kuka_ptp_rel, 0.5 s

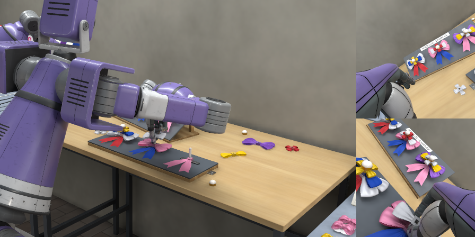R joints 104 39 -87 127 40 -79 72, 465 -36 61, 0 0 -100, 95 30 0, 4, tips 15 33 125, 16 60 125, 7 44 73, -10 41 65. L joints 27 72 43 129 80 -99 26, 388 381 249, 0 0 -100, -100 0 0, 96, tips 15 12 123, 21 -106 124, 4 -106 125, -13 -107 122. Torso joints 367. Base. Camera -792 -1108 690, 75 58 -32, 62 -79 3

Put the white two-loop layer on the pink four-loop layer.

R: PTP_REL {A1 -0.33, A2 -0.01, A3 -0.19, A4 -0.18, A5 -0.44, A6 0.25, A7 0.02}
R: GRIP(14.0)
R: SET_thumb({thumb_x -0.4, thumb_y -7.5, thumb_z 0.2})
R: SET_index({index_x -0.7, index_y 7.6, index_z -0.7})
R: SET_middle({middle_x 0.0, middle_y 0.1, middle_z 1.2})
